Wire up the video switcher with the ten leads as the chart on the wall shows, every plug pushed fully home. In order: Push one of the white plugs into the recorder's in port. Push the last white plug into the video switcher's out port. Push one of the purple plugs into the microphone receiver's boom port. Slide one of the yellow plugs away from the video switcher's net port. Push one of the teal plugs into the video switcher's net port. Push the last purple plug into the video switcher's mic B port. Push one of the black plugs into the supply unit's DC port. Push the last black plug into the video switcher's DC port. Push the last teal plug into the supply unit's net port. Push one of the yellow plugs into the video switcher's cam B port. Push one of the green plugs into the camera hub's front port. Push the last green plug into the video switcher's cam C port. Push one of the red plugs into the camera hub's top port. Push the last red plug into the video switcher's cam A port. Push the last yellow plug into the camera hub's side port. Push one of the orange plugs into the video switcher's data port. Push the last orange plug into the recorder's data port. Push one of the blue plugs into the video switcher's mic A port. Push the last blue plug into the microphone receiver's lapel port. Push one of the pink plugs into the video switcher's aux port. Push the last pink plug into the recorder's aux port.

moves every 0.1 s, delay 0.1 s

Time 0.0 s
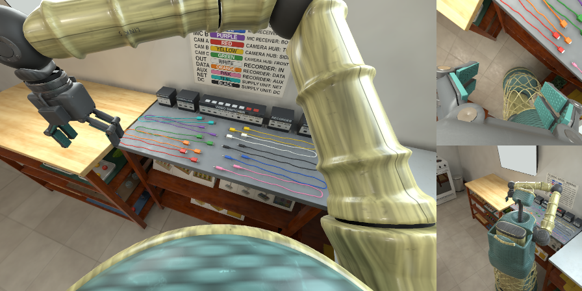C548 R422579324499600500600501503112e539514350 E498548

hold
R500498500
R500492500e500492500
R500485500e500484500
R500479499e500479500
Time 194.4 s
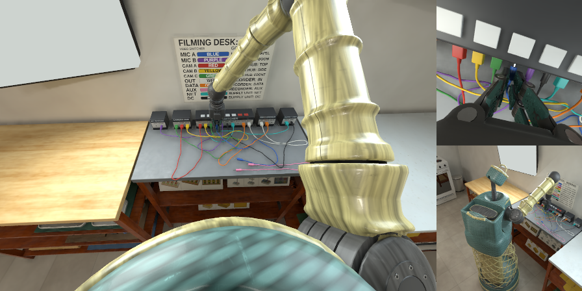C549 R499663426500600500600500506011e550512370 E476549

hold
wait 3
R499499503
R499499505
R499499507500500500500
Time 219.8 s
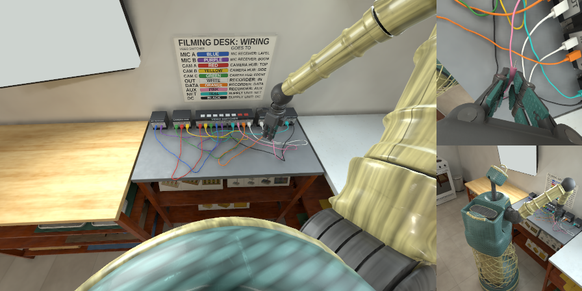C549 R567651402500600500575500566011e609496343 E476549

R529500549500538499500e494512514
R526500546500535499500
R520505536501527500500
R513511525501518500500
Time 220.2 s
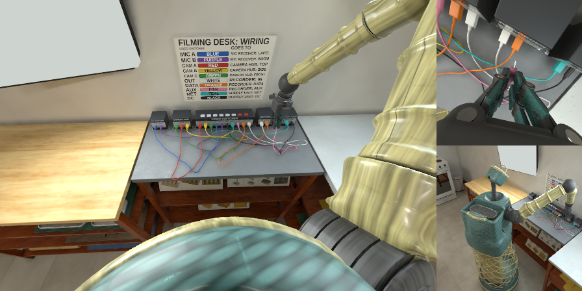C549 R579651422500600499598501518011e607502348 E476549

R506521515501509499500
R502527508
R499524503
R499515501
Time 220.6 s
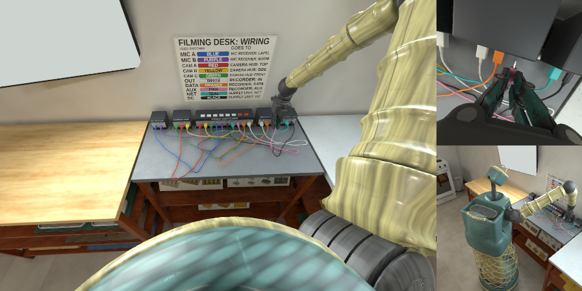C549 R582661429500600499600500505011e604509355 E476549

R500506500
R499500500
R499499500
hold
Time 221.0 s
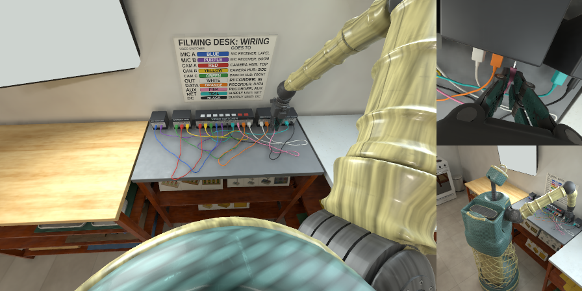C549 R581663429500600500600500506011e603511358 E476549

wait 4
R499499499
Re504501499
hold
hold
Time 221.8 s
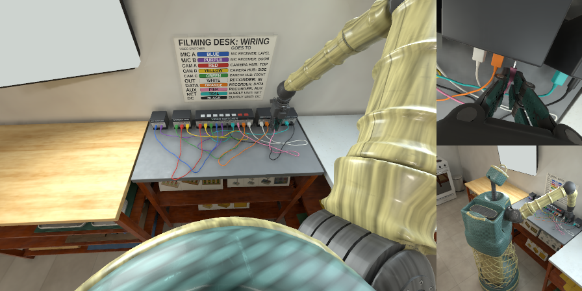C549 R581664429500600500600500506011e604512357 E476549

hold
R499499501
R500499502
R500500504
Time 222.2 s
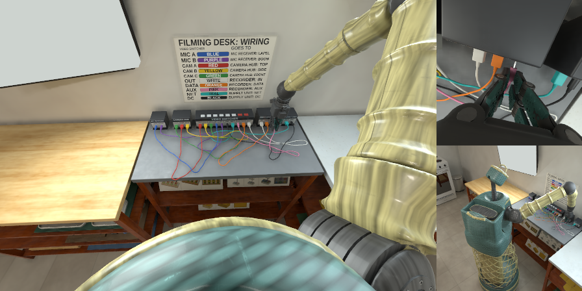C549 R581664430500600500600500506011e604512357 E476549

R499500505
R499499506
R499499506
R499499508
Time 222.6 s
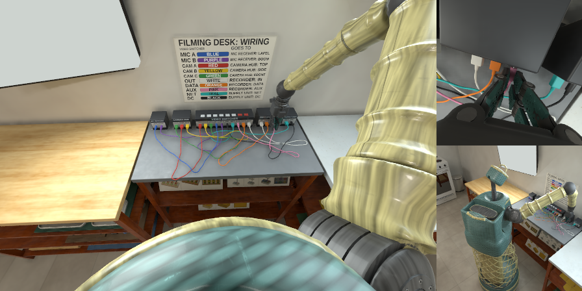C549 R581664432500600500600500506011e604513358 E476549

R499499508
R499499508499500500500
R499499509498500500500
R499499509
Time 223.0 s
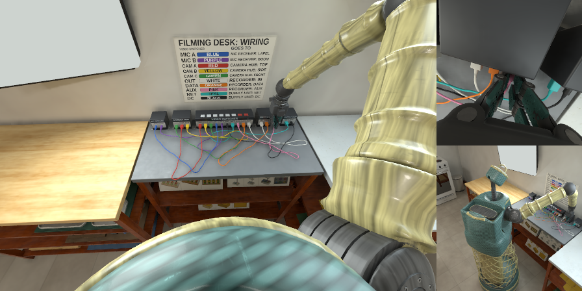C549 R581663434500600497600500506011e604515360 E476549

hold
R499500503
R499500501502500500500
R499500499
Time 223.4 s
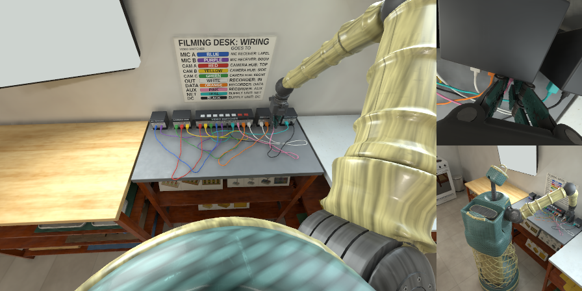C549 R581664434500600497600500506011e603516360 E476549

R499500498501500500500
hold
hold
R500499498500500500510
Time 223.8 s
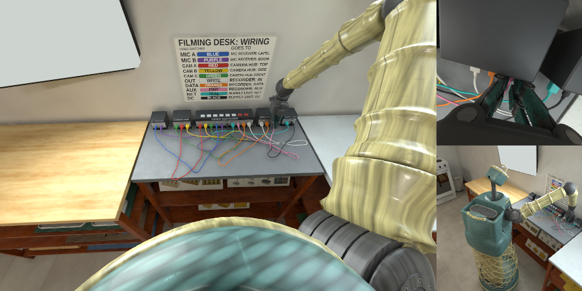C549 R581664434500600499600500505011e603514359 E476549

R500499498500500500506
hold
hold
R499496500
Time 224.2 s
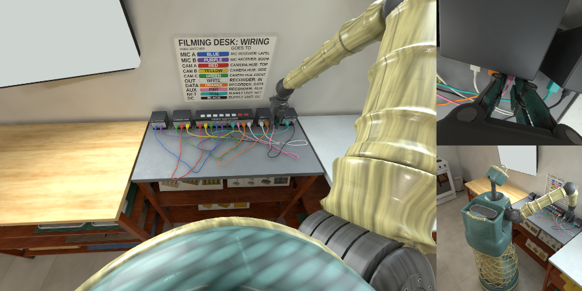C549 R581664434500600499600500505017e603514359 E476549

R499490500
R500485497
R501482493
R505474482500499500540e500474482
